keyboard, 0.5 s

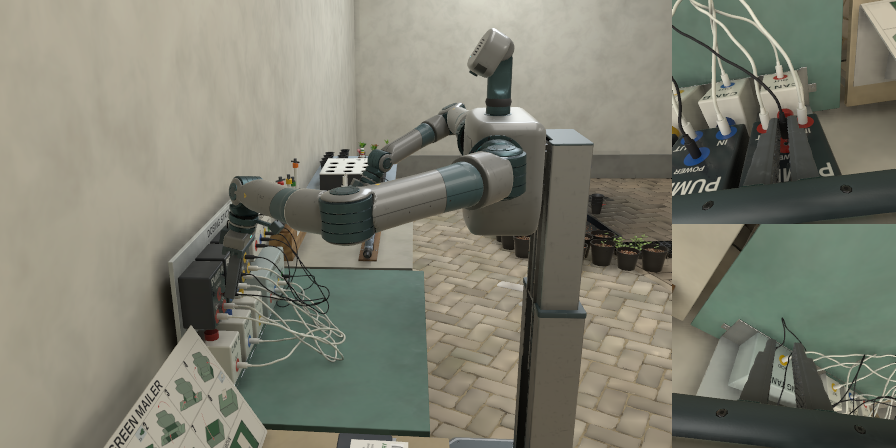R 10 692 2081, -50 82 -28, 49 0 -87, 22. L -273 630 1418, -23 97 2, -12 0 -99, 11. Base. Camera 887, -1 31 95, 100 3 0

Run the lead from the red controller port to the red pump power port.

R> d1 L> a19 r1 w3 i1 j1 x11
